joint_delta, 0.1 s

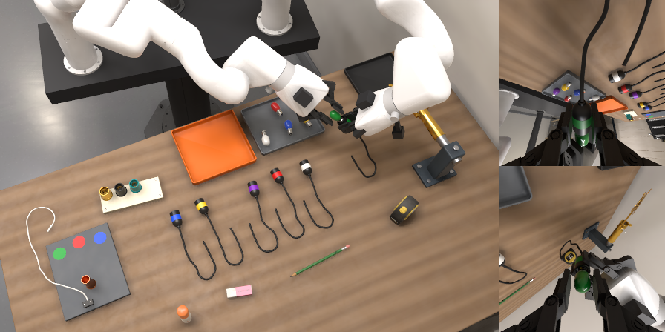R joints 33 50 19 73 -42 1 -103, 598 299 161, 50 69 -52, -26 70 67, 32. L joints -28 45 30 59 5 100 53, 630 344 144, -30 -43 -85, 81 -58 1, 25. Camera 1182 -100 1195, -42 14 -90, 27 96 2

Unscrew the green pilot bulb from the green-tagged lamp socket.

R525491470514612485693500 L500500500501500500500475
